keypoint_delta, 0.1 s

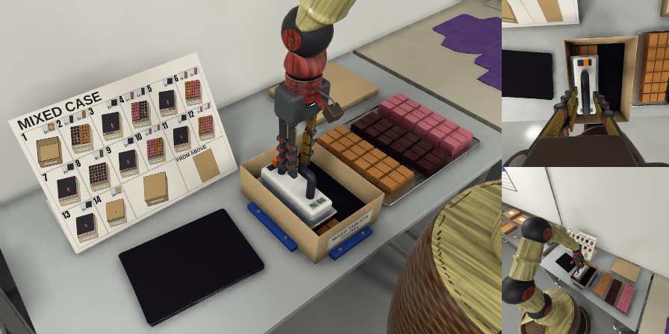R 87 607 655, 0 100 0, 80 0 60, 32. Base. Camera 778, -1 69 72, 100 1 0

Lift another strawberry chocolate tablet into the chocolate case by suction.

R500500501517501513481501485 B500500500
